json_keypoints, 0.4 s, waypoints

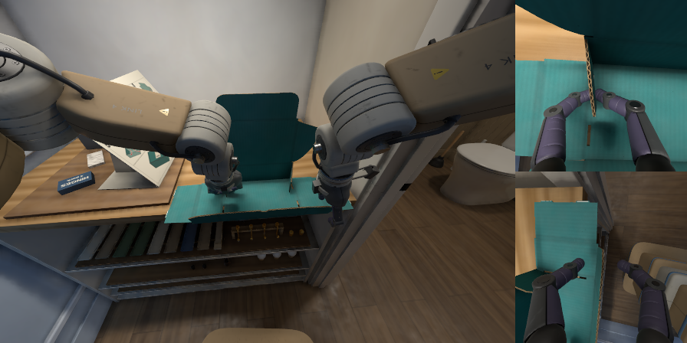R 401 -173 56, 23 -21 -95, -97 -15 -20, 50, tips 0 -34 147, 0 33 147. L 494 97 16, 48 4 -88, 20 -98 6, 0, tips 0 -3 142, 0 -17 142. Base. Head 1 40. Camera 121 1 413, 76 1 -65, 2 -100 0
{"right": {"points": [374.0, -148.1, 170.6, 435.3, -167.6, 63.3, 367.4, -177.8, 49.3], "thumb": [0.0, -33.8, 146.6], "index": [0.0, 32.9, 146.6]}, "left": {"points": [436.8, 92.1, 121.0, 496.1, 87.7, 16.3, 492.2, 107.3, 15.1], "thumb": [0.0, -2.9, 141.8], "index": [0.0, -17.2, 142.3]}, "base": [0.0, 0.0, 0.000], "head": [0.016, 0.702]}

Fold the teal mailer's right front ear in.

{"right": {"points": [374.1, -147.8, 155.3, 435.5, -166.9, 48.0, 367.3, -177.4, 34.0], "thumb": [0.0, -33.6, 146.5], "index": [0.0, 32.9, 146.5]}, "left": {"points": [436.9, 93.3, 107.5, 494.7, 88.1, 2.0, 490.9, 107.7, 0.8], "thumb": [0.0, -8.5, 139.4], "index": [0.0, -4.7, 140.0]}, "base": [-0.1, -0.2, 0.000], "head": [0.013, 0.703]}
